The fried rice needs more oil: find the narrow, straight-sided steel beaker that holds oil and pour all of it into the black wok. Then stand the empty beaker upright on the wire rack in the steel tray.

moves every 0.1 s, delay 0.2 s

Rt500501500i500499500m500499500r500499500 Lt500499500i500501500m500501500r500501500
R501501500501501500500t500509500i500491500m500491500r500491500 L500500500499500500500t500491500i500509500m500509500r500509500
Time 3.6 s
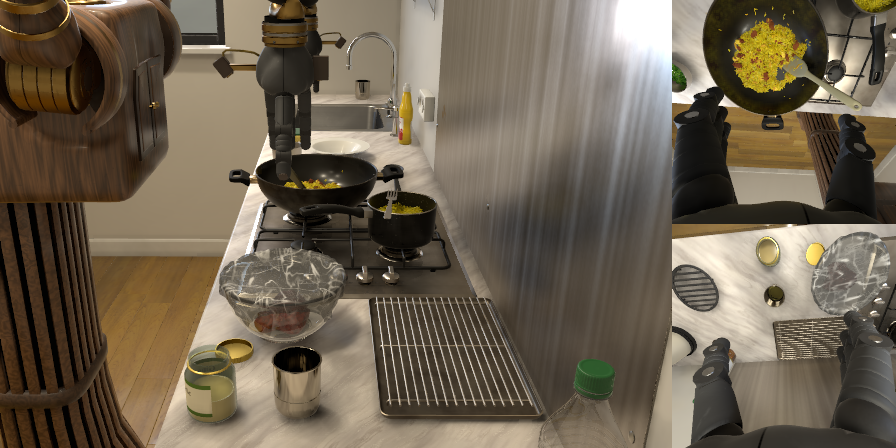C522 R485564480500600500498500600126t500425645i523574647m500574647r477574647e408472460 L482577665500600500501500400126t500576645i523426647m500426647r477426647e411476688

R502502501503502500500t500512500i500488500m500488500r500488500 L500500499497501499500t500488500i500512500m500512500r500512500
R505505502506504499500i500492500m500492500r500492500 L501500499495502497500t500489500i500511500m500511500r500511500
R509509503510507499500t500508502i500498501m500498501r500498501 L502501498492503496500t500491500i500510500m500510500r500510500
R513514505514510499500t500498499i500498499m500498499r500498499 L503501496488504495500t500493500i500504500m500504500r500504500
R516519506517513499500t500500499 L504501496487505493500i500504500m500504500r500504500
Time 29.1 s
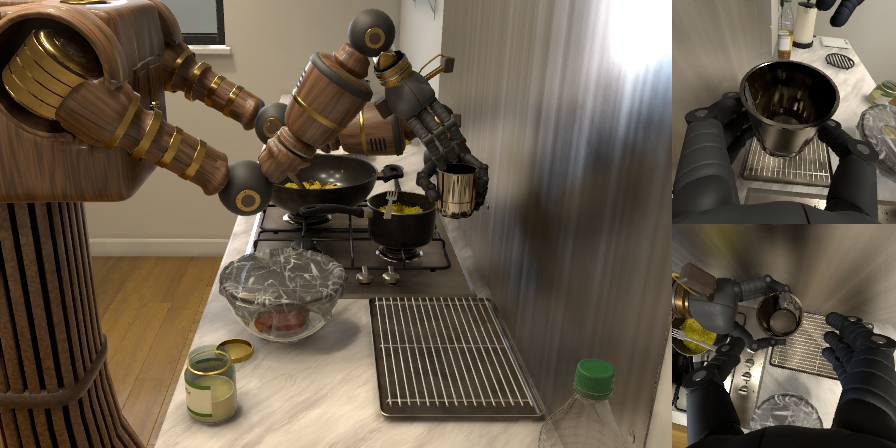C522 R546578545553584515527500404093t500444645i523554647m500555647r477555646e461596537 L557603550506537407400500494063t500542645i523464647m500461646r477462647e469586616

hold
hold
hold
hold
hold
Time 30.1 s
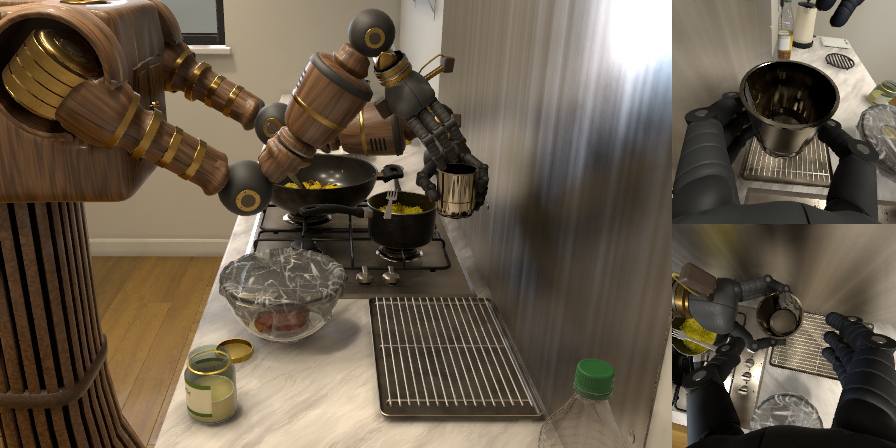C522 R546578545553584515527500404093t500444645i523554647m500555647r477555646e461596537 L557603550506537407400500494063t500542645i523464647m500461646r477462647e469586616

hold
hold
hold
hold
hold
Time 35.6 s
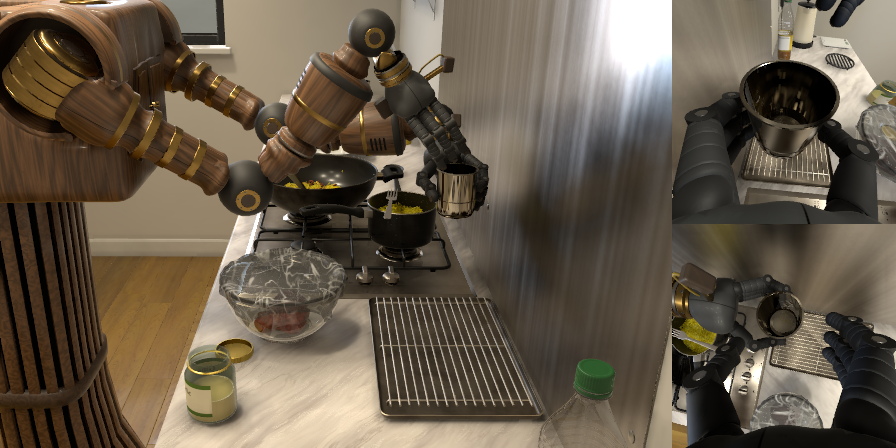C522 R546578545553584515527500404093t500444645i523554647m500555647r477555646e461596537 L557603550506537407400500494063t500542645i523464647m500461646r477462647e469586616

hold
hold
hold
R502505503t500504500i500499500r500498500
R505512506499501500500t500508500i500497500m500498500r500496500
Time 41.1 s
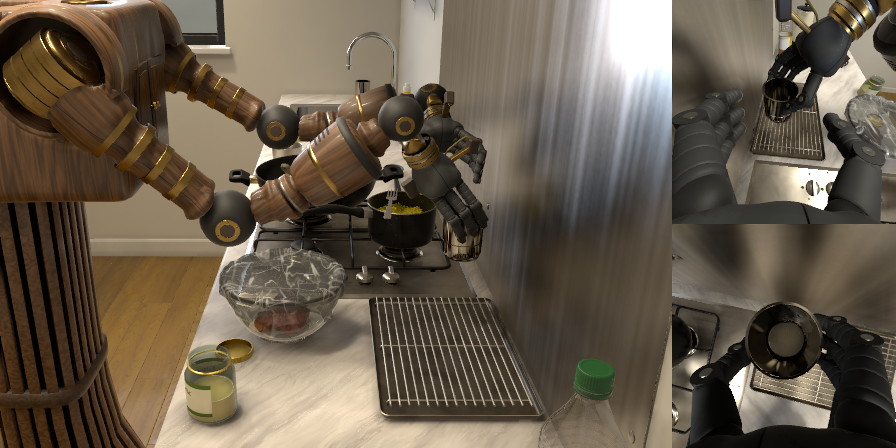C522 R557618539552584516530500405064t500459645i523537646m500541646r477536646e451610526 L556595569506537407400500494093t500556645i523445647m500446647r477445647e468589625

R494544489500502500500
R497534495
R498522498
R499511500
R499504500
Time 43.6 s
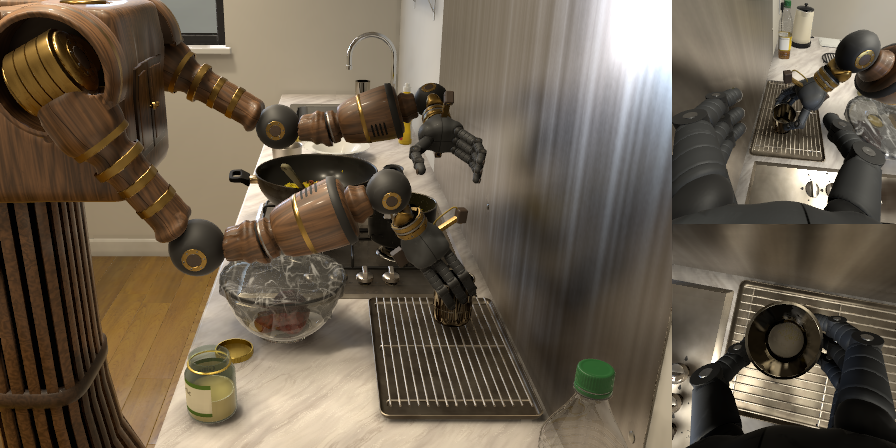C522 R554642533553583515527500404064t500459644i523537646m500541646r477536646e442618522 L556595568506537407400500494093t500556645i523445647m500446647r477445647e468589625

R500500499t500498500i500502500m500502500r500502500
R501500500t500497500i500503500m500503500r500503500 L501500500
R500500501t500497500i500504500m500504500r500504500
Rt500491500i500510500m500509500r500513500
Rt500493500m500506500r500511500 L499499501
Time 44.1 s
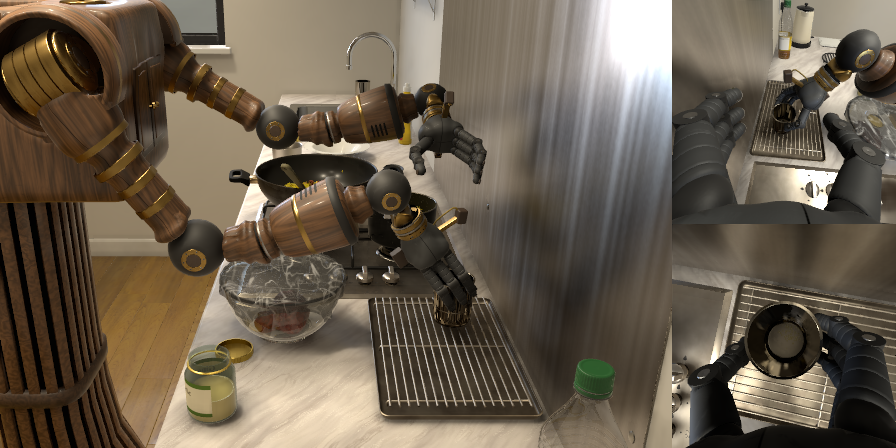C522 R554642533553584515527500404071t500456645i523540647m500544647r477539647e442618522 L556595568506537407400500494093t500556645i523445647m500446647r477445647e468589625

R499498500t500494500i500508500m500505500r500509500 L499499500
R499496499t500490500i500511500m500509500r500510500
R496487498t500492500m500507500
R491474497
R487464496
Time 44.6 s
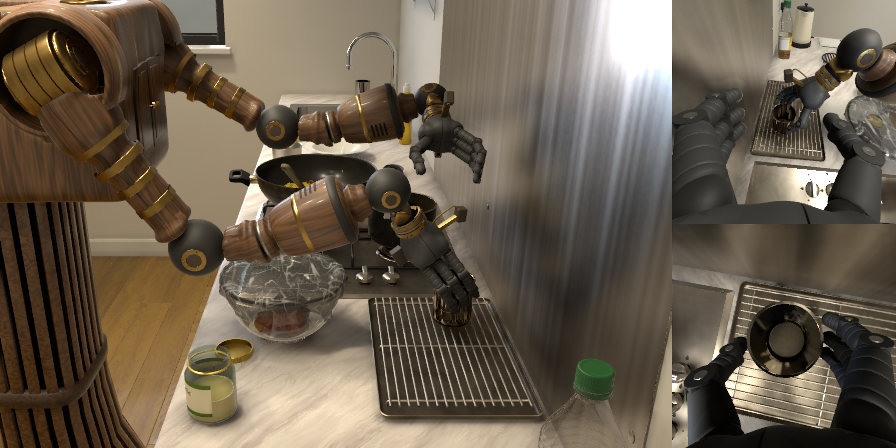C522 R554640533553584515527500404090t500446645i523553647m500554647r477553647e442618522 L556595568506537407400500494093t500556645i523445647m500446647r477445647e468589625

R485459496
R485458497t500494500i500506500m500506500r500506500
R484457497t500488500i500511500m500511500r500512500
R486459496 L500499500
R489464495 L501500499
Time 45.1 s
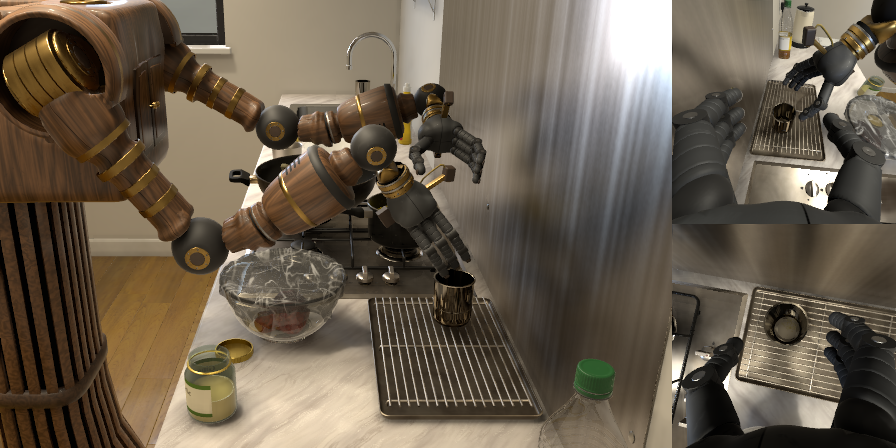C522 R547620531553583515527500404102t500440645i523560647m500559647r477559647e443617522 L556595568506537407400500494093t500556645i523445647m500446647r477445647e468589625

R492473496
R494483497 L500500499
R496490499
hold
hold
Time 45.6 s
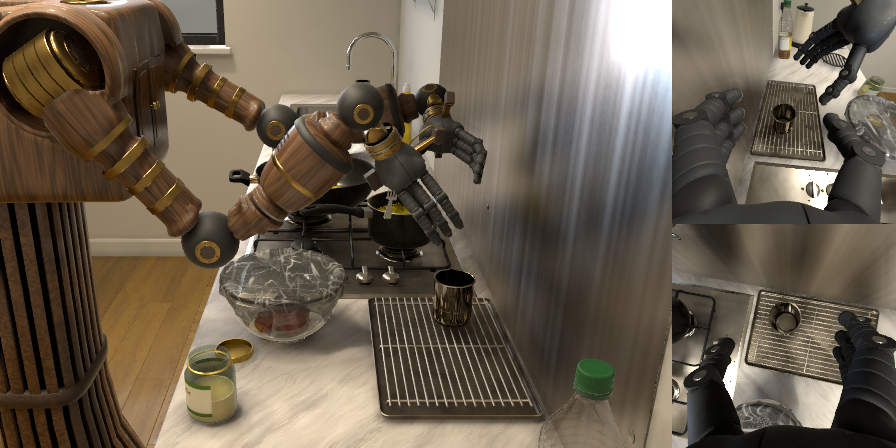C522 R542604529553583515527500404119t500431645i523568647m500568647r477568647e448614521 L556595568505537407400500494093t500556645i523445647m500446647r477445647e468589625

hold
L499499501
L500500502
hold
L500499501
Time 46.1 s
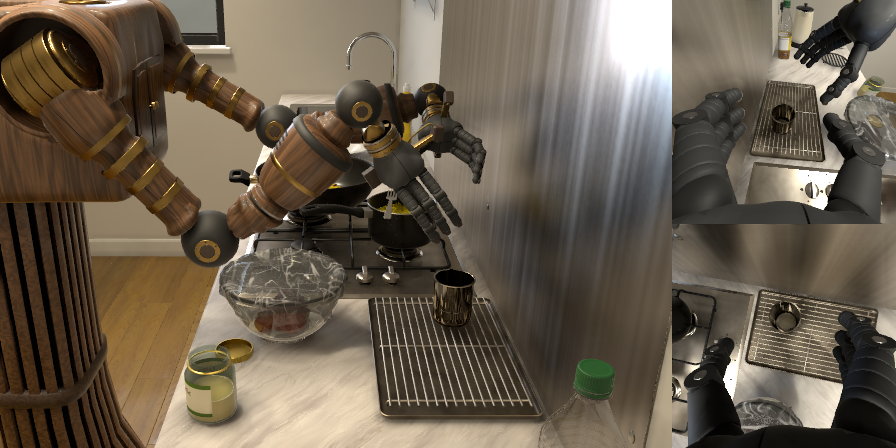C522 R541604529553584515527500404119t500430645i523568647m500568647r477568647e448614521 L556595568506537407400500494093t500556645i523445647m500446647r477445647e468589625

hold
R499500501
hold
R500500500 L500500499
hold
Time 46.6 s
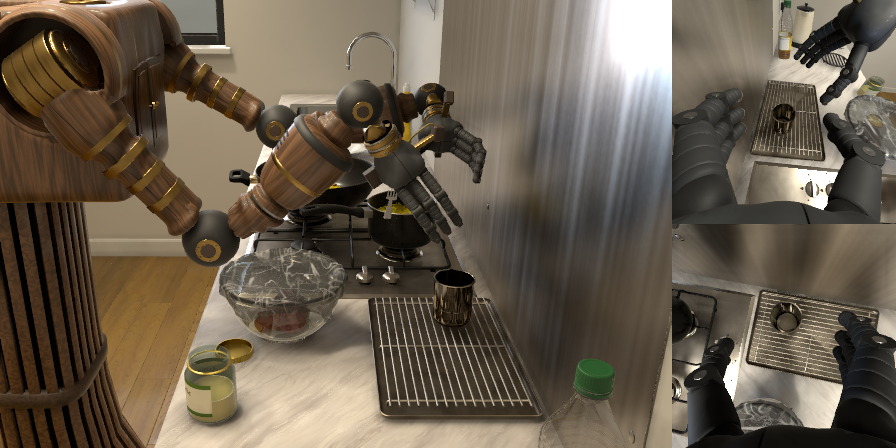C522 R542604530553583515527500404119t500430645i523568647m500568647r477568647e448614522 L556595568506537407400500494093t500556645i523445647m500446647r477445647e468589625

hold
hold
L499499500
hold
hold
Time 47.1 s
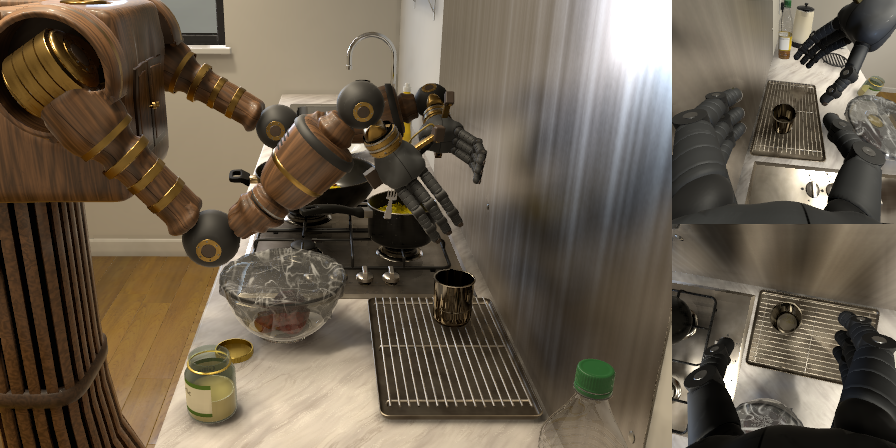C522 R542604530553584515527500404119t500430645i523568647m500568647r477568647e448614522 L556595568506537407400500494093t500556645i523445647m500446647r477445647e468589625

hold
hold
hold
hold
hold
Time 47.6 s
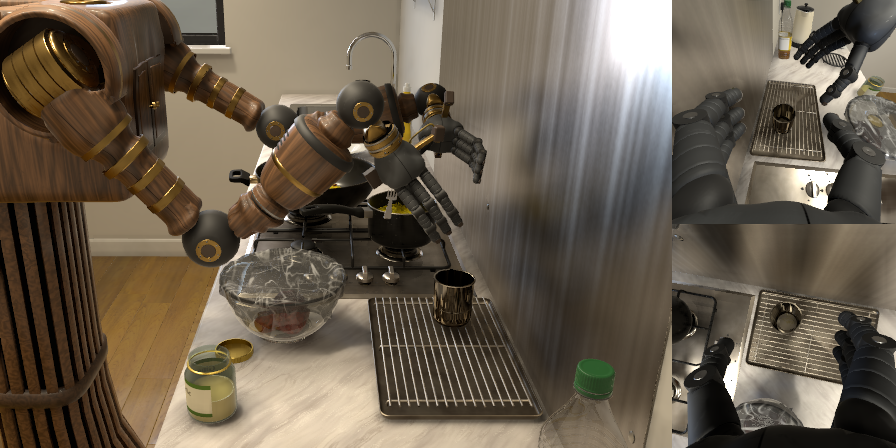C522 R542604530553584515527500404119t500430645i523568647m500568647r477568647e448614522 L556595568506537407400500494093t500556645i523445647m500446647r477445647e468589625

hold
hold
hold
hold
hold
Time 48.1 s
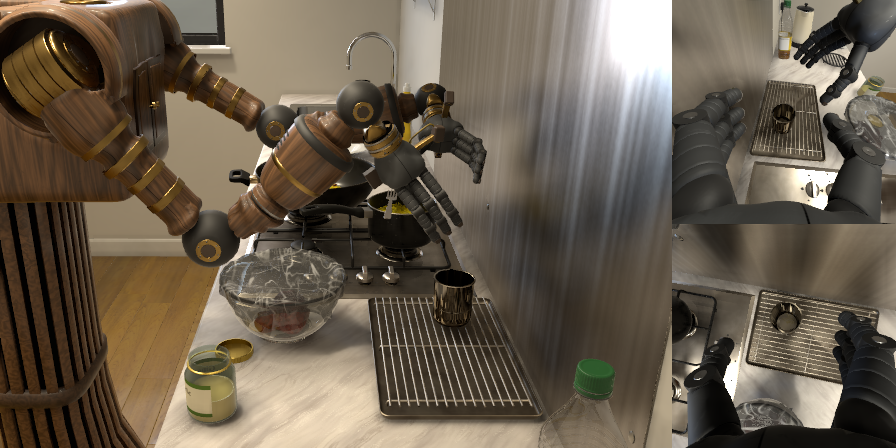C522 R542604530553584515527500404119t500430645i523568647m500568647r477568647e448614522 L556595568506537407400500494093t500556645i523445647m500446647r477445647e468589625

L498499500
hold
hold
R501500499
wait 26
R499500501 L499499501
hold
hold
hold
hold
R500499500
hold
hold
hold
hold
hold
R498499500
L498499501
L500499500
L501500499
hold
hold
L499499500
hold
R499500501 L499499501
R500500501
L500500501
hold
hold
hold
hold
R499499500 L499499500
hold
hold
R500500501 L500500501
hold
hold
hold
hold
hold
hold
hold
hold
L498498499
R498499499
R500500499
L501501499
R501500499
hold
hold
hold
hold
hold
R499499501 L499499501
hold
R499499502
L500500501
hold
R500500500
L499499500
hold
R499499499 L500499499
hold
hold
L499500500
hold
hold
R500500500
R499500501
R498499500
R499499499
hold
R501500499
hold
L499499501
hold
hold
R500500501 L499500501
hold
hold
hold
L499498500
R500499501 L500499501
hold
hold
hold
hold
L499499500
hold
L500500499
hold
hold
L498499501
L497498501
R499499500 L499499500
R501500499 L501500498
hold
L501500499
hold
hold
hold
hold
R499499501
L499499501
L500500501
R500500501 L500500501
done
